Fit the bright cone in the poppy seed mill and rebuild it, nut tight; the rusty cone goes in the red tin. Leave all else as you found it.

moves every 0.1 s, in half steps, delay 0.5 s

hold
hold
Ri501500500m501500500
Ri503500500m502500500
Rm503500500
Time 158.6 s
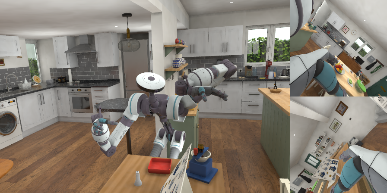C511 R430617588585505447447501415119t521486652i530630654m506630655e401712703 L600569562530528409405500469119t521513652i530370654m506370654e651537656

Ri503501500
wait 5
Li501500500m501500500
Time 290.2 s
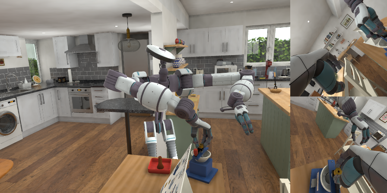C511 R569625524499600499598501521021t521537653i534579654m509579654e450532563 L638613532519581445527549583045t522475653i534409654m509409655e700558676

Rt500499500i500500499m500501500
R500502500500492500500i500501500
R500502500500458500500t500499500m500501500
R500504498500422502500i500501500m500501500
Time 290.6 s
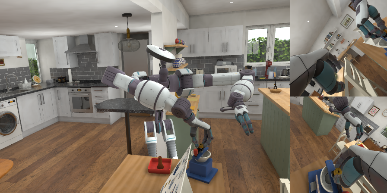C511 R569625524500600499599500517022t521537653i534579654m509579654e449532563 L639613532519581445527549583045t522475653i534409654m509409655e700558676

R500504498502402502500t500498500i500502500m500502500
R502502498502392502500t500494500i500506500m500507500
R504502501502388502500t500494500i500507500m500507499
R504500501501388504500m500505500e626520490
R502500500499390506500i500502500m500501500
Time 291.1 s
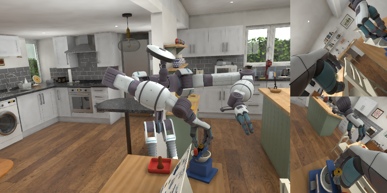C511 R569625524500600498593500537025t521535653i534580654m509581655e453540560 L639613533519581445527549583045t522475653i534409654m509409655e700558676

R502500500499390506500
R502500500499390506500m500499500
R502500500497390506500e581480510
R502500502498388504500
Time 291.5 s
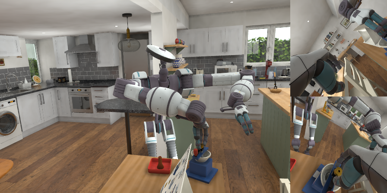C511 R569626524502600499527500596038t521529653i534587654m509588654e474550556 L639613532519582445527549583045t522475653i534409654m509409655e700558676

R501498504498388504500e546442516
R502496502498390504500e528430518
R500496500498390504500
R500502502498388504500e483448510
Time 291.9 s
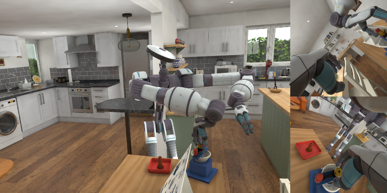C511 R569626524502600500448501585039t521528653i534588654m509588654e493549557 L639613532519582445527549583045t522475653i534409654m509409655e700558676

R498498500496388501500
R498498500498390502500
R498500502498390500500e427470501
R500498500498388500500
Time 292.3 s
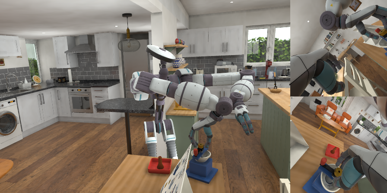C511 R570626524501600501404501529039t521528653i534588654m509587654e498538560 L639613532519581445527549583045t522475653i534409654m509409655e700558676

R498498500498388500500
R498498502500390498500
R498500502500390498500e384492509
R498500502501390496500
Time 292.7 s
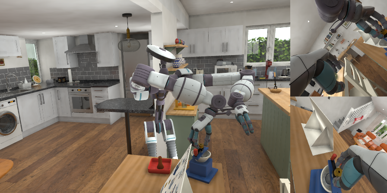C511 R570626524499600501414500449039t521528653i534588654m509587654e488529561 L639613532519581445527549583045t522475653i534409654m509409655e700558676

R498498502501392496500e391504516
R496500499501404496500
R498496500501420496500
R498500500502428496500
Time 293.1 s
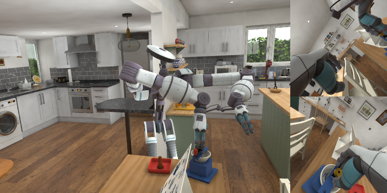C511 R570626524498600500480500402039t521528653i534588654m509587654e467526562 L639613532519581445527549583045t522475653i534409654m509409655e700558676

R500500498502446496500
R500500498501474496500
hold
hold
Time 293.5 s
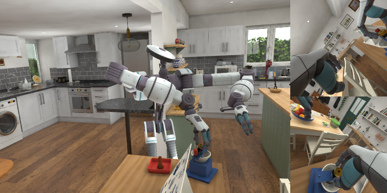C511 R569626524498600499552500415039t521528653i534588654m509587654e449527565 L638613532519581445527549583045t522475653i534409654m509409655e700558676

hold
hold
R500498500t500501500m500499500
R500498500500502500500t500505500i500496500m500495500e502490502
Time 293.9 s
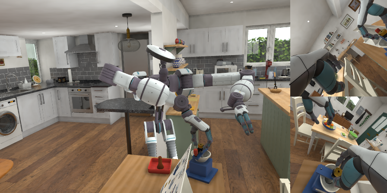C511 R569626524500600499576499435039t521528653i534588654m509587654e445528565 L639613532519581445527549583045t522475653i534409654m509409655e700558676

Rt500508500i500493500m500492500 Le500504500
Rt500510500i500490500m500490500
R500502502t500503500i499491500m500495500
R502494500500506500500t500499500i499501500m500499500
R502498502500534500500t501506498i499499499m500498498e500532488
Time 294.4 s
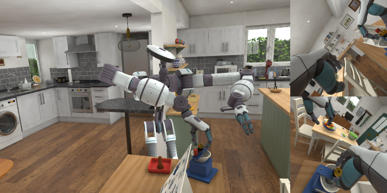C511 R569626524500600499576499435038t521529653i534588654m509587654e445527566 L639613532519581445527549583045t522475653i534409654m509409655e700558676

R500500502500564500500t502514496i499497498m499495497e507562481
R500502500500582500500t503519495i499492498m499492497
R502500498500594500500m499491497
R504500501498602502500
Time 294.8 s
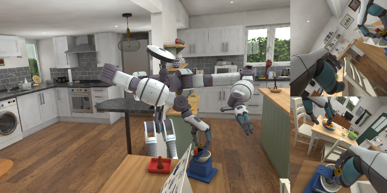C511 R569625524500600499575499434024t521534654i534579655m509579655e445527566 L639613532519581445527549583045t522475653i534409654m509409655e700559676

R504500501498608502500i499492498
R502500498498610502500e621494487
R502500498499612504500t501517495e626488494
R502500498499612504500
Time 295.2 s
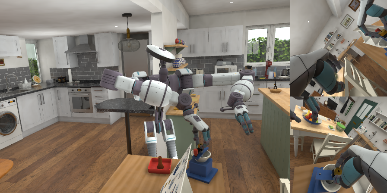C511 R569625525501600500535500406022t522537653i534580654m509578654e451535562 L638613532519581445527549583045t522475653i534409654m509409655e700558676

R502498498499612504500
R500500498501610504500e592512504
R500500498502610502500e584500509
R500498498500612502500e568510507
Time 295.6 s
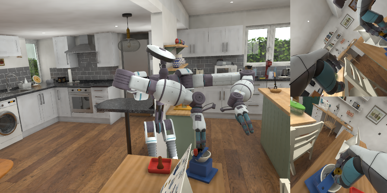C511 R570625525502600500457501410022t521536653i534579654m508578654e474535559 L639613532519581445527549583045t522475653i534409654m509409655e700558676

R498498498500612502500
R498500498502610500500
R498500500502610498500e503538492
R496500499500610498500
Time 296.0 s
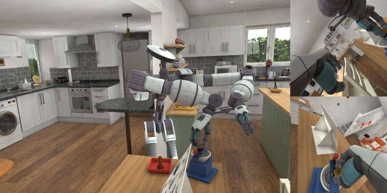C511 R570625525501600500404501471022t521537653i534579654m508578654e493538559 L639613532519581445527549583045t522475653i534409654m509409655e700558676

R498500500500610500500
R498500500502612498500
R496500499502612496500e416508491
R496500501501610496500
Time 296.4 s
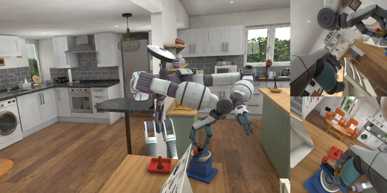C511 R570626525501600499415501552022t521537653i534579654m508578654e498545558 L639614532519582445527549583045t522475653i534409654m509409655e700559676

R498500502501610496500
R498498502501612496500
R498498502501612494500e377470515
R498498502499610494500
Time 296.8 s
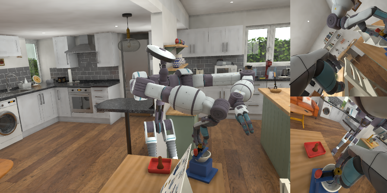C511 R570626524499600499481501598022t521537653i534579654m508578654e486549556 L639613532519581445527549583045t522475653i534409654m509409655e700559676

R500498502499606496500
R500498502499596494500
R500498502499558494500
R500498502499520496500
